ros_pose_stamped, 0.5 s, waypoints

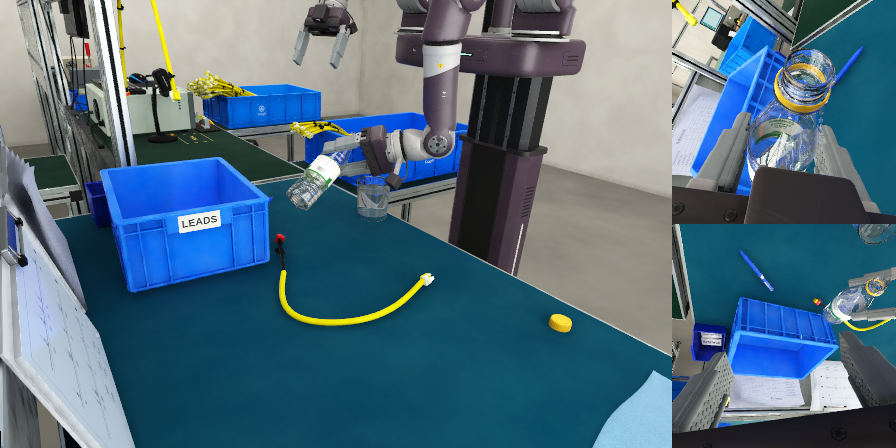R 413 -154 350, 46 21 -86, -43 90 -1, 94. L 480 34 160, 63 -73 -28, -50 -9 -86, 58. Camera 1021 817 425, -53 -75 -40, -83 56 3
right_pose: {position: {x: 0.4128, y: -0.1544, z: 0.3502}, orientation: {x: -0.212, y: 0.942, z: 0.055, w: 0.256}}
right_gripper: {position: 0.0940}
left_pose: {position: {x: 0.4804, y: 0.0344, z: 0.1604}, orientation: {x: -0.440, y: 0.669, z: -0.594, w: 0.079}}
left_gripper: {position: 0.0576}

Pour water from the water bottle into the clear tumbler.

right_pose: {position: {x: 0.4124, y: -0.1549, z: 0.3504}, orientation: {x: -0.212, y: 0.942, z: 0.054, w: 0.256}}
left_pose: {position: {x: 0.5303, y: 0.0195, z: 0.2345}, orientation: {x: -0.586, y: 0.584, z: -0.560, w: 0.044}}
left_gripper: {position: 0.0446}
